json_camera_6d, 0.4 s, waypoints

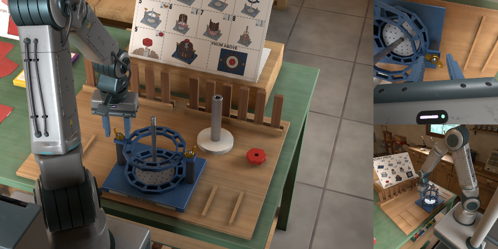R -179 20 1554, -1 75 66, -99 -8 8, 40. Base. Camera 1186, 1 -75 -66
{"arm": {"position": [-0.179, 0.020, 1.554], "rotation": [-0.111, 0.656, -0.747, -0.994, -0.079, 0.078], "gripper": 0.040}, "base": [0.000, 0.000, 0.000]}

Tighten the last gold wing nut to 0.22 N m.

{"arm": {"position": [-0.176, 0.023, 1.558], "rotation": [-0.111, 0.655, -0.747, -0.994, -0.077, 0.079], "gripper": 0.040}, "base": [0.000, 0.000, 0.000]}
